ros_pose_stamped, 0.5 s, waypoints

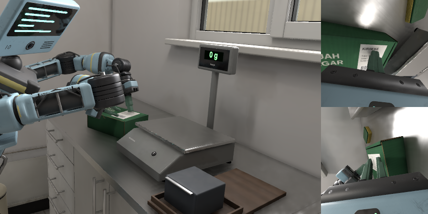R 512 21 115, 87 18 -46, -42 -21 -88, 12. L 601 102 101, 11 -40 -91, 48 -78 40, 0. Base. Camera 180 -1171 464, 40 88 -25, 92 -40 5
right_pose: {position: {x: 0.5119, y: 0.0211, z: 0.1150}, orientation: {x: -0.694, y: 0.498, z: -0.351, w: 0.384}}
right_gripper: {position: 0.0122}
left_pose: {position: {x: 0.6008, y: 0.1021, z: 0.1009}, orientation: {x: 0.943, y: 0.256, z: 0.002, w: 0.213}}
left_gripper: {position: 0.0000}
base: {forward: 0.0000, left: 0.0000, turn_left: 0.000}

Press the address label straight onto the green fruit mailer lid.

right_pose: {position: {x: 0.5618, y: -0.0591, z: 0.1440}, orientation: {x: -0.755, y: 0.538, z: -0.252, w: 0.276}}
left_pose: {position: {x: 0.5708, y: 0.0857, z: 0.1007}, orientation: {x: 0.943, y: 0.254, z: 0.003, w: 0.215}}
base: {forward: 0.0001, left: -0.0003, turn_left: 0.000}
